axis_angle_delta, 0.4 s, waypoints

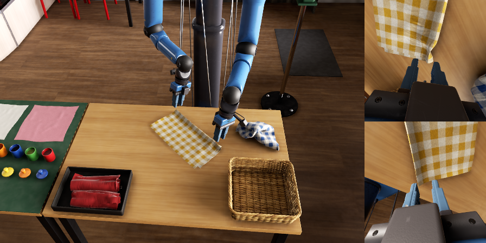R 299 -102 75, 19 -16 -97, 74 -62 25, 28. L 492 128 75, 19 -16 -97, -74 62 -25, 28. Base. Camera 1449 165 1156, -68 -15 -72, -18 98 -3

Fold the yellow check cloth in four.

right position: 1.9 0.4 2.0; rotation: 0.20 0.35 0.91 7.8; gripper: 3.1
left position: 0.3 -0.2 2.0; rotation: 0.17 0.35 0.92 7.7; gripper: 3.1
base: 0.0 0.0 0.0
